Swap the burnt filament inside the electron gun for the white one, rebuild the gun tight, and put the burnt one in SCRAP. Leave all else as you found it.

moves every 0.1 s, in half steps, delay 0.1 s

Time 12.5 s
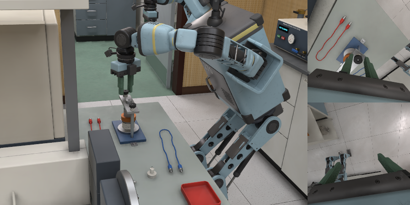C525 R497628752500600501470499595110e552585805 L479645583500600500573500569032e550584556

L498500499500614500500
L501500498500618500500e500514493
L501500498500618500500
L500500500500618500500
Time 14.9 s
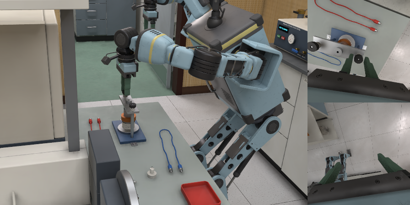C525 R497628752500600501470499595110e552586805 L479645583500600500475500597032e548601551

L500500500500570500500
hold
hold
hold
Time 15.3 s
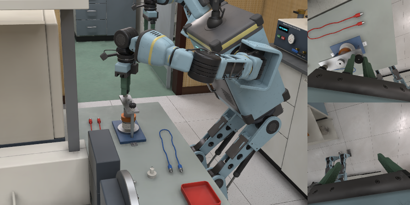C525 R497628752500600501470499595110e552586805 L479645583500600500527500596023e547603551

hold
L499500502500500500490
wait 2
L499500502500450500500e502492501
L499500502500402500500
L500500500500384500500
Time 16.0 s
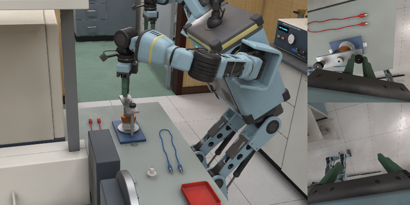C525 R497628752500600501470499595110e552585805 L479645583500600500503500600023e548602551

L500500500500382500500e501486503
L500500500500380500500
L500500500500380500500
L500500500500380500500
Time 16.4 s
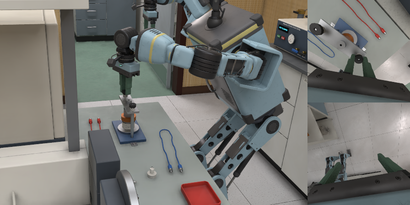C525 R497628752500600501470499595110e552585805 L478645583500600500425500566023e548600551

L500500500500380500500e503488502
L500500500502380501500
L500500500502382501500
L500500500502382501500e504488500
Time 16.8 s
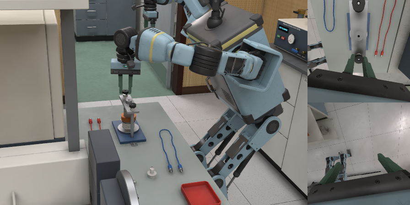C525 R497628752500600501470499595110e552586805 L478645583500600500401500483023e548598552

L502500501500382500500
L502500501500382500500
L502500501500380500500
L502500501500380500500e505484503
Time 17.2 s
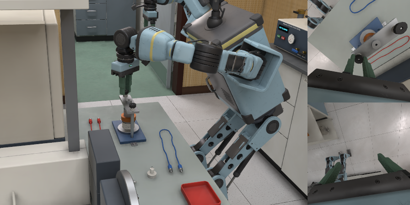C525 R497628752500600501470499595110e552585805 L478645583500600500450500413023e549595552

L502500501502380501500
L502500501502382501500
L502500501502382501500
L501500503502380501500e503480506
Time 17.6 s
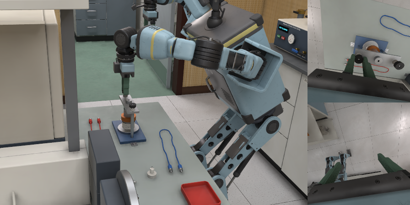C525 R497628752500600501470499595110e552585805 L478645583500600500536500407023e549592553

L501500503502382501500
L501500503502380501500
L501500503502382501500
L501500503502380501500
